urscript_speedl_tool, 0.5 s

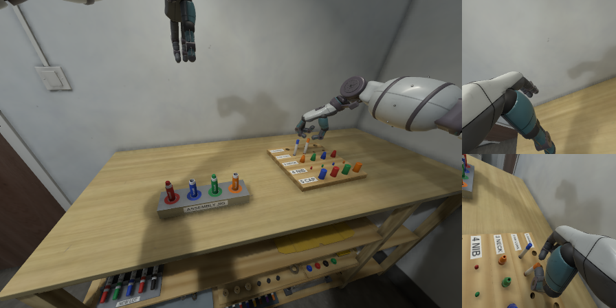R 371 318 673, 0 100 -1, -87 1 50, 10, tips 24 36 133, 27 78 135, 9 54 93. L -135 -15 555, 0 100 0, 41 0 -91, 119, tips 22 14 152, 30 -130 154, 6 -130 154. Base. Camera 1261, 0 52 86, 100 0 0

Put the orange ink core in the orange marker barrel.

speedl(in_tool([0.002, 0.001, 0.019, 0.00, 0.00, 0.00]), a=5) # right
rq_move(255) # right
set_thumb([0.000, 0.013, 0.000]) # right
set_index([0.002, -0.016, 0.000]) # right
set_middle([0.000, 0.000, 0.000]) # right
speedl(in_tool([0.000, 0.000, 0.000, 0.00, 0.00, 0.00]), a=5) # left
rq_move(0) # left
set_thumb([0.000, 0.000, 0.000]) # left
set_index([0.000, 0.000, 0.000]) # left
set_middle([0.000, 0.000, 0.000]) # left
set_base([0.000, 0.000, 0.000])
